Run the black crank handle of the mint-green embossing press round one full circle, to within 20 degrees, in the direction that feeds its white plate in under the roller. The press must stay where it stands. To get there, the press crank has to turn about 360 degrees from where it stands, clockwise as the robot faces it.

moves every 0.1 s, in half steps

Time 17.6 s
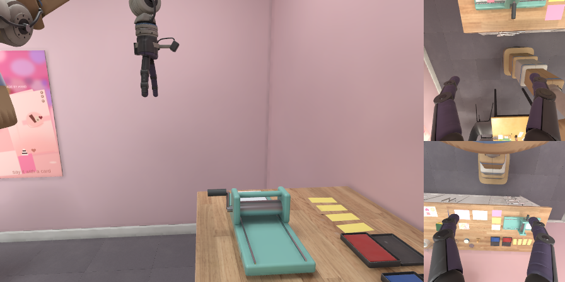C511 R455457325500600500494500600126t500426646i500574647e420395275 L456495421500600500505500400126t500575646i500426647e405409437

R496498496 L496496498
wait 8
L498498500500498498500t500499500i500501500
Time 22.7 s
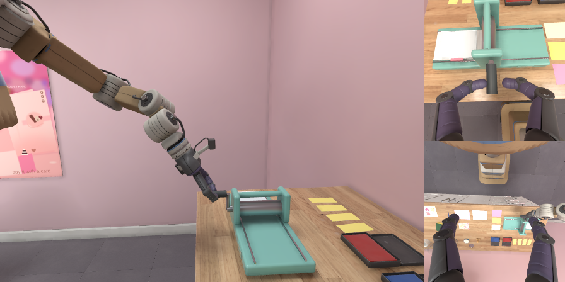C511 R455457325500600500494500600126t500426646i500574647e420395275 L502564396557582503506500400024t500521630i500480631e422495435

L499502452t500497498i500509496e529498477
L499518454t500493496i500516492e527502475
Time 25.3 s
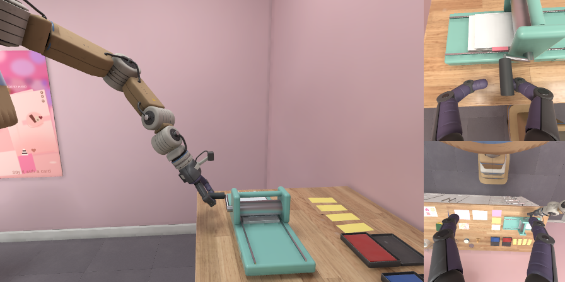C511 R455457325500600500494500600126t500426646i500574647e420394275 L501577416557582503505501400021t500519630i500481631e429479439

L500464460
L499468454
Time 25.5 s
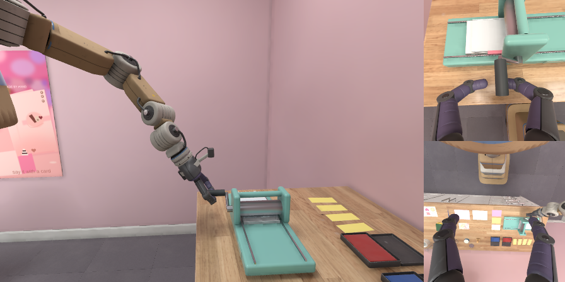C511 R455457325500600500494500600126t500426646i500574647e420394275 L501574413557582503505500400021t500519630i500481631e429478439

L499472454
L499474456
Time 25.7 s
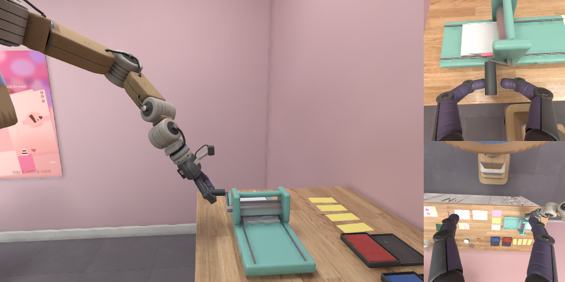C511 R455457325500600500494500600126t500426646i500574647e420394275 L501571408557582503505500400022t500518629i500479631e431477438

L499474458t500501501
L498472460
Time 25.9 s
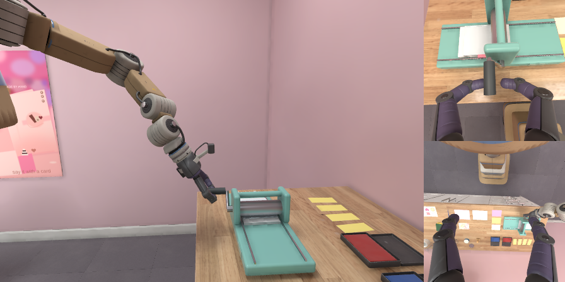C511 R455457325500600500494500600126t500426646i500574647e420394275 L501569404557582503505500400022t500518630i500479631e432476437

L500472464i500503499
L498482478
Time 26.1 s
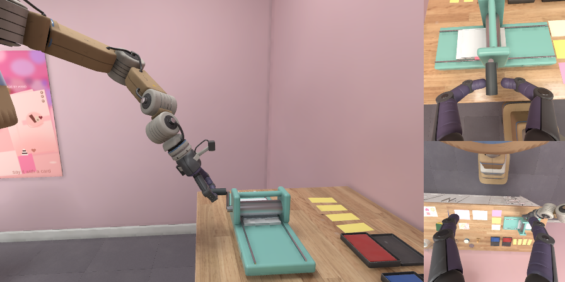C511 R455457325500600500494500600126t500426646i500574647e420394275 L502567401557582503505500400023t500519630i500479631e433476436

Li500503499
Li500503499
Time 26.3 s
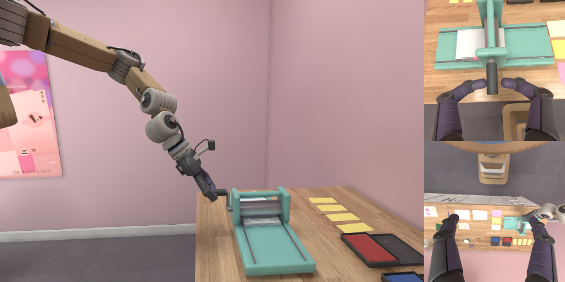C511 R455457325500600500494500600126t500426646i500574647e420394275 L502566400557582503505500400022t500519630i500480631e434475436

hold
Li500503498
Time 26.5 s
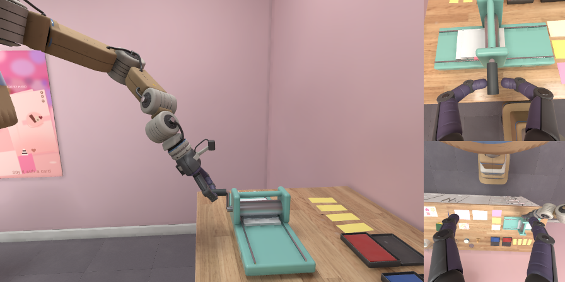C511 R455457325500600500494500600126t500426646i500574647e420395275 L502566400557582503505500400021t500519630i500481631e434475436

hold
L496480498t500512500i500490498
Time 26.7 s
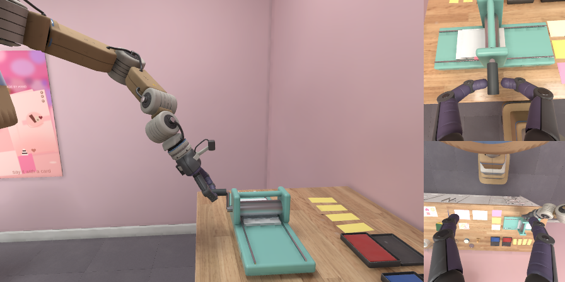C511 R455457325500600500494500600126t500426646i500574647e420394275 L502566400557582503505500400021t500519630i500481630e434475436

L494454497t500516506i500474514
L488424497t500527514i500459516
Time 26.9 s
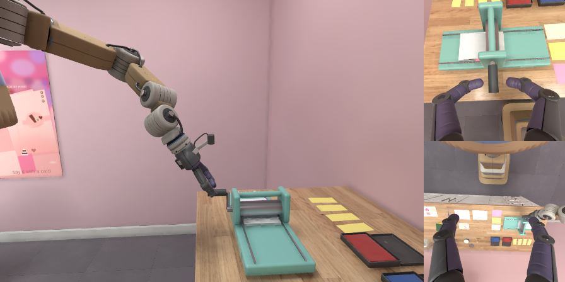C511 R455457325500600500494500600126t500426646i500574647e420394275 L501560400557582503504500400047t500531634i500467638e433473437

L476404497t500532514i500463514
L460398498500498500500t500537510i500467505
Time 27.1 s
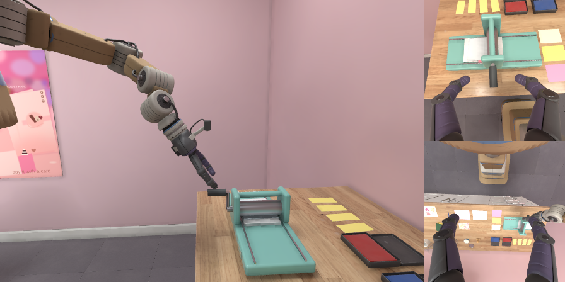C511 R455457325500600500494500600126t500426646i500574647e420395275 L500553400557582503504500400083t500546643i500446646e432469440

L446404498t500525504i500480501
L444426496t500517500
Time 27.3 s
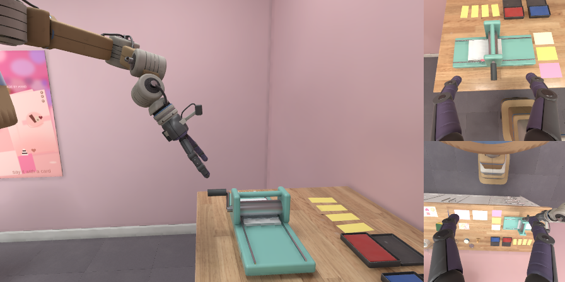C511 R455457325500600500494500600126t500426646i500574647e420395275 L493541400558582503505500400126t500570647i500427647e429464443

L448448496e491466511
L464470498
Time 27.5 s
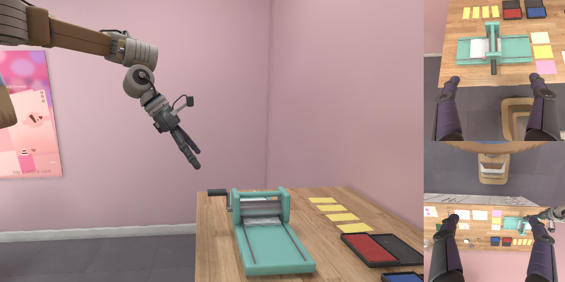C511 R455457325500600500494500600126t500426646i500574647e420395275 L488537399558582503505500400126t500574646i500426647e428461444

L480484498
hold
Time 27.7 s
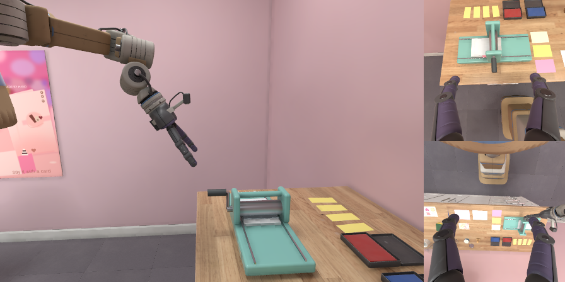C511 R455457325500600500494500600126t500426646i500574647e420395275 L487536400557582503505500400126t500575646i500426647e427459445

hold
hold
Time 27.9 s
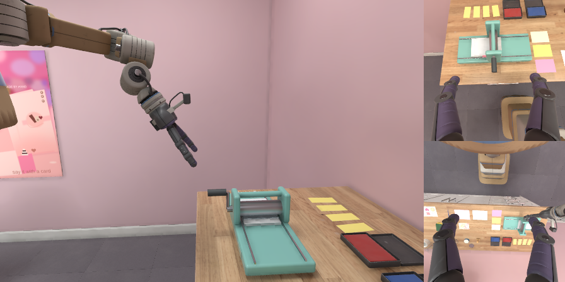C511 R455457325500600500494500600126t500426646i500574647e420395275 L487536400557582503505500400126t500575646i500426647e428459444

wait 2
L496498496
hold
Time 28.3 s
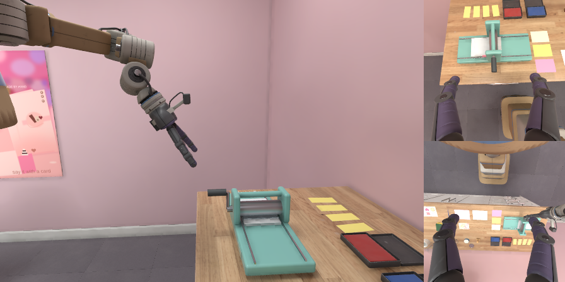C511 R455457325500600500494500600126t500426646i500574647e420395275 L487536399557582503505500400126t500575646i500426647e428459444

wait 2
L496496496
hold
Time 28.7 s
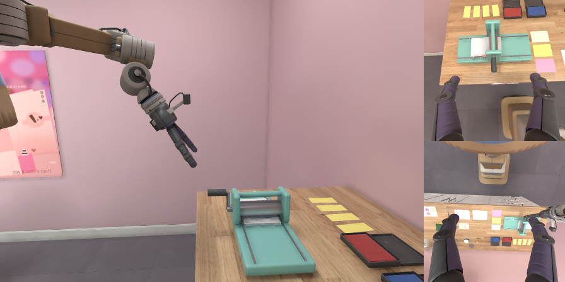C511 R455457325500600500494500600126t500426646i500574647e420395275 L487536399557582503505500400126t500575646i500426647e428459444

hold
L498496498
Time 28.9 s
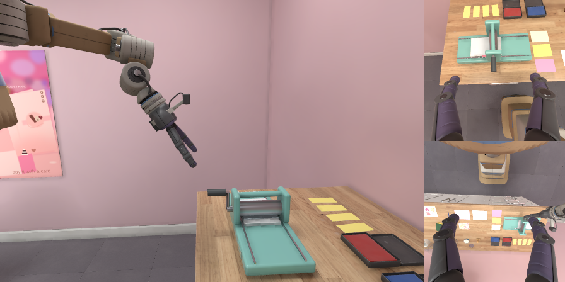C511 R455457325500600500494500600126t500426646i500574647e420395275 L487536399557582503505500400126t500575646i500426647e428459444

hold
hold
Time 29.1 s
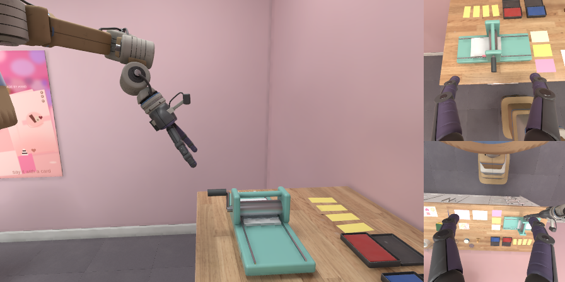C511 R455457325500600500494500600126t500426646i500574647e420395275 L487536399557582503505500400126t500575646i500426647e428459444

hold
hold
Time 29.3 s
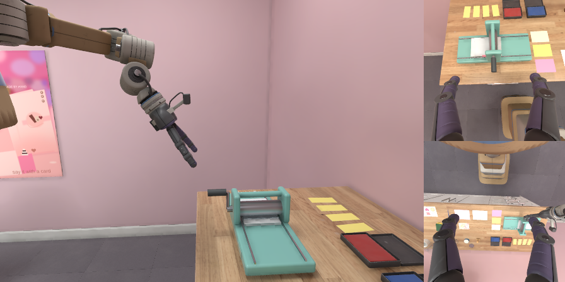C511 R455457325500600500494500600126t500426646i500574647e420395275 L487536399557582503505500400126t500575646i500426647e428459444

hold
hold
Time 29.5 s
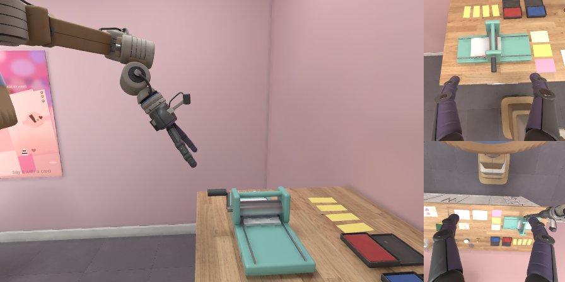C511 R455457325500600500494500600126t500426646i500574647e420395275 L487536399557582503505500400126t500575646i500426647e428459444

done
